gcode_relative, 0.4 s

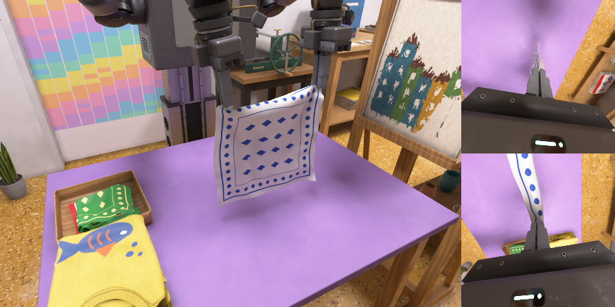R 521 -131 1126, 8 14 -99, 100 -1 8, 1. L 522 111 1127, 8 0 -100, 100 -1 8, 2. Base. Camera 1015 -375 1335, -76 39 -52, 46 89 0

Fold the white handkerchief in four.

T1 G91 G1 X-50.6 Y0.6 Z-0.8 A-1.2 B2.7 C0.0 S0.0
T2 G91 G1 X-52.0 Y6.6 Z-0.6 A0.2 B2.8 C0.1 S0.0
